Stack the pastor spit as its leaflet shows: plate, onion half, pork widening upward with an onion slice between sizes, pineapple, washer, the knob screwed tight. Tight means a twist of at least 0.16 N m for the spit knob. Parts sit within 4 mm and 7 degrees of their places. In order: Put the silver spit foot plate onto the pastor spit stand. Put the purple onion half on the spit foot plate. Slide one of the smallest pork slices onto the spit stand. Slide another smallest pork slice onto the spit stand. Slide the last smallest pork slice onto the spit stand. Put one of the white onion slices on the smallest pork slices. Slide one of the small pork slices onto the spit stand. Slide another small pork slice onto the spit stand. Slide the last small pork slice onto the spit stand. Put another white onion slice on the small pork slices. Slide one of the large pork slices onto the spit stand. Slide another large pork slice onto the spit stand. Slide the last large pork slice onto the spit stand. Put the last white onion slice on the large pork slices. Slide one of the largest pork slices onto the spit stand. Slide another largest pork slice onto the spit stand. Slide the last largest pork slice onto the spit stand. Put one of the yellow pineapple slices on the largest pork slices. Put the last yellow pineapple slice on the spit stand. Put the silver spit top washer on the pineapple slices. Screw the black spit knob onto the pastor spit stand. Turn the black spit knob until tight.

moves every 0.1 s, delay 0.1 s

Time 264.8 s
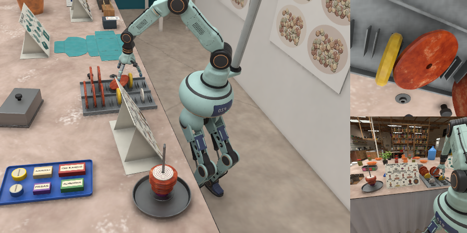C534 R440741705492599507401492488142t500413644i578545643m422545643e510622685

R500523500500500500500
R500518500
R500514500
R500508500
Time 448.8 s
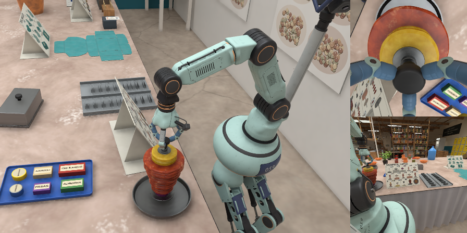C534 R502692491500600500401500485030t500476632i521512632m482512631e579612528

R501500500500554500500
R501500500500554500500i487494493m510493494
R501500500501553500500
R501500500501554500500
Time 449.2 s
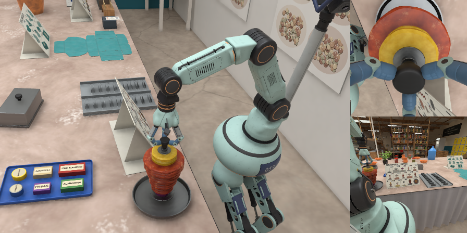C534 R502692491500600500422500563030t500476632i521512632m482511631e579612528

R501500499500553500500
R501500499500554501500
R501500499501554500500
R501500499500554500500
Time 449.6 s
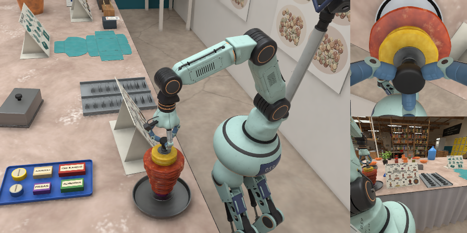C534 R503692491500600500492500600030t500476632i521512632m481511632e579612528

R500500499500553500500
R500500499501554500500
R500500499501551500500
R500500499500530501500
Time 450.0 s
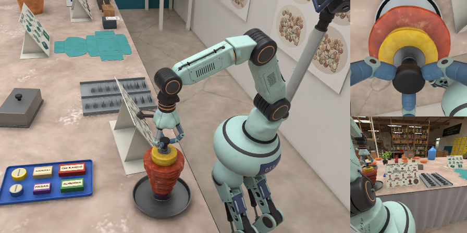C534 R503692491501600500560500580030t500476632i521512632m481511632e579612528

R500500500500511500500
hold
hold
R500500500500499500500t500506497i491495495m508495495
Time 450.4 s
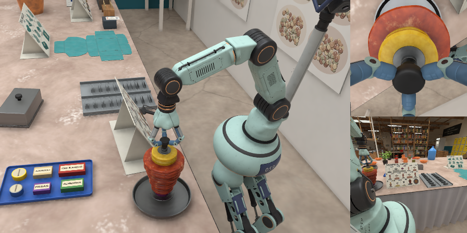C534 R503692491501600500579499561030t500476632i521512632m481511632e579612528

R500500500500497500500t500502499i497498499m503498499
R500500500500492500500t500499500i501500500m499500500
R500500500500484500500t500497500i503501500m498502500
R500500500500466500500t500495501i504502500m496503500
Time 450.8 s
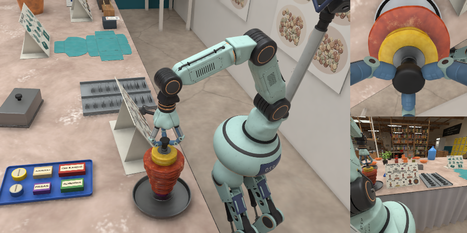C534 R503692491501600500575500566032t500475632i521513632m480511632e579612528

R500500500500450500500t500494501i505503500m494504500
R500500501500443500500t500497500i504502500
R500500501499443500500t500499500i502501500
R499500501499443500500
